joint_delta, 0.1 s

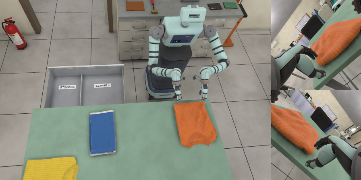R joints 50 13 -14 103 32 -106 62, 625 -114 887, 26 0 -97, 97 0 26, 52, tips 13 7 105, 18 71 105, 3 72 106. L joints 65 38 -44 103 50 -99 91, 626 97 887, 26 -1 -96, -96 0 -26, 51, tips 12 -7 104, 18 -71 105, 3 -71 105. Torso joints 172. Base. Camera 1308 -602 2289, -48 10 -87, 10 99 6

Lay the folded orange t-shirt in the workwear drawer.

R512504500474497521493500t500500500i500499500m500499500 L507496499476495519485501t500500500i500500500m500501500 B500500500
